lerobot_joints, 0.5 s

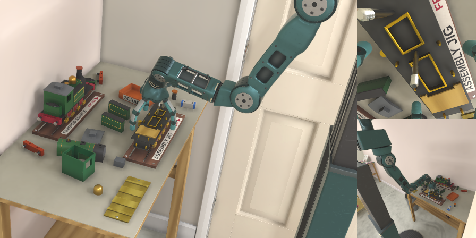R joints 6 15 84 -33 -74 -122, 505 -100 62, 3 1 -100, -49 87 -1, 139, tips 0 -77 150, 69 40 151, -67 39 151. Torso joints 833. Base. Camera 143 1373 1013, 15 -84 -52, -96 -25 12
{"j1.pos": 5.9, "j2.pos": 14.9, "j3.pos": 83.9, "j4.pos": -32.7, "j5.pos": -74.2, "j6.pos": -122.2, "grip.pos": 94, "thumb_x.pos": 0.0, "thumb_y.pos": -77.3, "thumb_z.pos": 149.9, "index_x.pos": 68.8, "index_y.pos": 39.7, "index_z.pos": 150.7, "middle_x.pos": -66.9, "middle_y.pos": 38.6, "middle_z.pos": 151.3, "t1.pos": 832.8, "forward.pos": 0.0, "left.pos": 0.0, "turn_left.pos": 0.0}

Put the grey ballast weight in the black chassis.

{"j1.pos": 5.9, "j2.pos": 14.8, "j3.pos": 83.9, "j4.pos": -32.7, "j5.pos": -74.1, "j6.pos": -122.2, "grip.pos": 83, "thumb_x.pos": 0.0, "thumb_y.pos": -65.0, "thumb_z.pos": 152.5, "index_x.pos": 63.8, "index_y.pos": 36.4, "index_z.pos": 152.6, "middle_x.pos": -62.2, "middle_y.pos": 36.1, "middle_z.pos": 152.3, "t1.pos": 832.7, "forward.pos": 0.1, "left.pos": 0.0, "turn_left.pos": 0.0}
